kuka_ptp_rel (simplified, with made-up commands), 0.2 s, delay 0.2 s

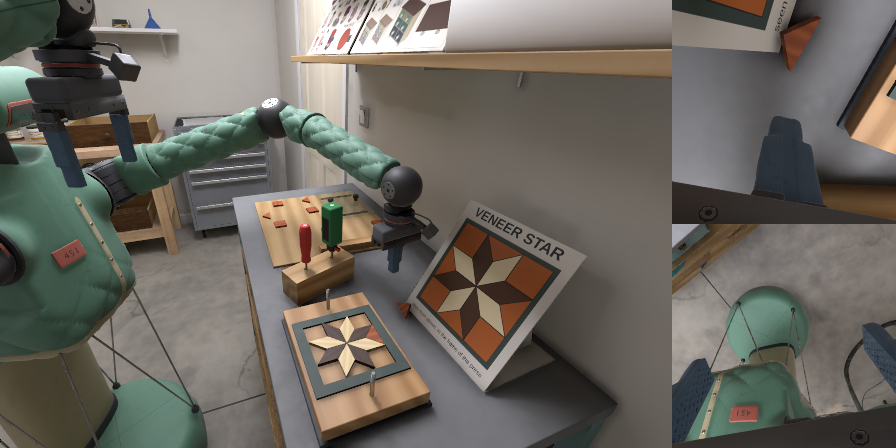R joints 137 55 -86 126 -43 106 -101, 429 -204 410, 0 0 -100, 0 -100 0, 110. L joints 111 16 -114 75 114 -79 -8, 911 -5 100, 0 0 -100, -86 -51 0, 0. Torso joints 524. Camera 783 -667 553, -2 89 -45, 100 2 0

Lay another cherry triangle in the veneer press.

L: PTP_REL {A1 -0.28, A2 -0.78, A3 0.14, A4 -1.00, A5 0.09, A6 -0.23, A7 0.60}
L: GRIP(38.4)
